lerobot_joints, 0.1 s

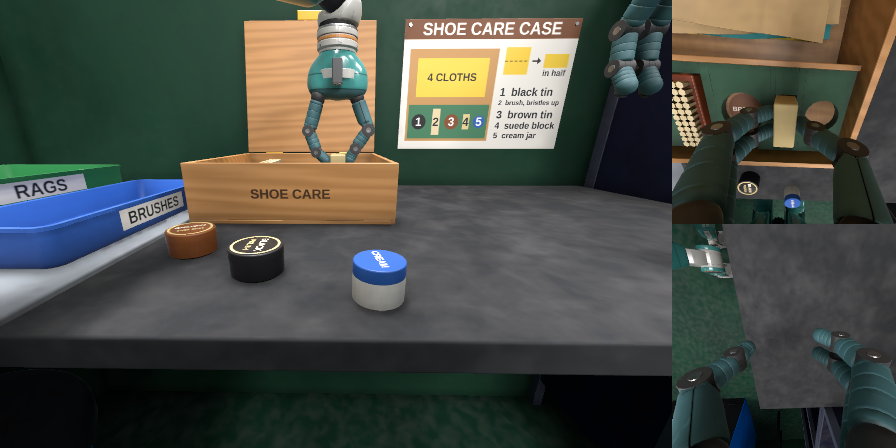R joints 140 96 -88 118 113 -96 53, 435 -293 180, 0 -1 -100, 100 -1 0, 63, tips 0 -41 145, 12 40 147, -12 40 147. L joints 127 27 -75 46 -86 95 -43, 641 -3 97, 1 0 -100, -2 -100 0, 19, tips 0 19 145, 12 -17 146, -12 -17 146. Torso joints 328. Base. Head 0 17. Camera 182 0 124, 96 0 -29, 0 -100 0
{"right_j1.pos": 140.3, "right_j2.pos": 95.7, "right_j3.pos": -88.0, "right_j4.pos": 117.5, "right_j5.pos": 113.3, "right_j6.pos": -95.9, "right_j7.pos": 52.5, "right_grip.pos": 50, "right_thumb_x.pos": 0.0, "right_thumb_y.pos": -40.8, "right_thumb_z.pos": 145.2, "right_index_x.pos": 11.5, "right_index_y.pos": 39.6, "right_index_z.pos": 146.7, "right_middle_x.pos": -11.5, "right_middle_y.pos": 39.6, "right_middle_z.pos": 146.6, "left_j1.pos": 126.9, "left_j2.pos": 26.6, "left_j3.pos": -74.7, "left_j4.pos": 46.4, "left_j5.pos": -86.4, "left_j6.pos": 95.3, "left_j7.pos": -43.1, "left_grip.pos": 15, "left_thumb_x.pos": 0.0, "left_thumb_y.pos": 19.2, "left_thumb_z.pos": 145.1, "left_index_x.pos": 11.5, "left_index_y.pos": -17.1, "left_index_z.pos": 146.4, "left_middle_x.pos": -11.5, "left_middle_y.pos": -17.1, "left_middle_z.pos": 146.3, "t1.pos": 327.6, "forward.pos": 0.0, "left.pos": 0.0, "turn_left.pos": 0.0, "pan.pos": 0.0, "tilt.pos": 17.1}

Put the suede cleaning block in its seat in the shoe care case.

{"right_j1.pos": 140.3, "right_j2.pos": 95.7, "right_j3.pos": -88.0, "right_j4.pos": 117.6, "right_j5.pos": 113.3, "right_j6.pos": -95.9, "right_j7.pos": 52.5, "right_grip.pos": 50, "right_thumb_x.pos": 0.0, "right_thumb_y.pos": -41.1, "right_thumb_z.pos": 145.2, "right_index_x.pos": 11.5, "right_index_y.pos": 39.7, "right_index_z.pos": 146.7, "right_middle_x.pos": -11.5, "right_middle_y.pos": 39.7, "right_middle_z.pos": 146.7, "left_j1.pos": 126.4, "left_j2.pos": 26.6, "left_j3.pos": -74.8, "left_j4.pos": 46.7, "left_j5.pos": -86.5, "left_j6.pos": 94.9, "left_j7.pos": -42.9, "left_grip.pos": 3, "left_thumb_x.pos": 0.0, "left_thumb_y.pos": 10.4, "left_thumb_z.pos": 141.9, "left_index_x.pos": 11.5, "left_index_y.pos": -10.5, "left_index_z.pos": 143.8, "left_middle_x.pos": -11.5, "left_middle_y.pos": -10.6, "left_middle_z.pos": 143.9, "t1.pos": 327.6, "forward.pos": -0.1, "left.pos": 0.1, "turn_left.pos": 0.0, "pan.pos": 0.1, "tilt.pos": 17.0}
